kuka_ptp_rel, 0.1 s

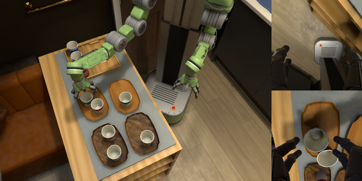R joints 14 31 48 28 128 137 -30, 625 -338 923, -1 -1 -100, -81 59 0, 81, tips 18 -48 147, 18 48 147, -18 48 147, -18 -48 147. L joints -1 -60 88 89 112 157 -157, 337 193 896, 0 0 -100, 0 -100 0, 126, tips 18 74 147, 18 -74 147, -18 -74 147, -18 74 147. Torso joints 675. Base. Camera 1089 238 2048, -46 -24 -85, -42 91 -2

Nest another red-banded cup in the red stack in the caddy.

R: PTP_REL {A1 -0.04, A2 0.18, A3 -0.17, A4 -0.06, A5 0.03, A6 -0.07, A7 0.08}
R: GRIP(81.1)
L: PTP_REL {A1 0.03, A2 0.06, A3 0.01, A4 -0.08, A5 0.01, A6 0.00, A7 -0.02}
